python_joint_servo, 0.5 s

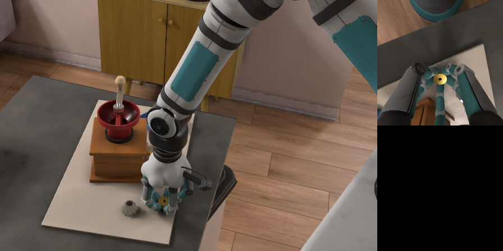R joints -10 44 114 0 22 -31, 514 83 23, 0 0 -100, 76 65 0, 22, tips 0 -19 146, 18 -6 146, 12 15 146, -11 15 146, -18 -6 145. Torso joints 863. Camera 68 660 868, 43 -63 -65, -78 -62 7
arm.servo_j([-0.179, 0.769, 1.994, 0.002, 0.377, -0.534])
arm.gripper.move(0.022)
arm.move_thumb(0.000, -0.019, 0.146)
arm.move_index(0.018, -0.006, 0.146)
arm.move_middle(0.012, 0.015, 0.146)
arm.move_ring(-0.011, 0.015, 0.146)
arm.move_little(-0.018, -0.006, 0.145)
torso.move(0.863)

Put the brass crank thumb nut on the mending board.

arm.servo_j([-0.179, 0.765, 1.995, -0.001, 0.381, -0.523])
arm.gripper.move(0.026)
arm.move_thumb(0.000, -0.021, 0.145)
arm.move_index(0.020, -0.007, 0.146)
arm.move_middle(0.013, 0.017, 0.145)
arm.move_ring(-0.012, 0.017, 0.145)
arm.move_little(-0.020, -0.006, 0.145)
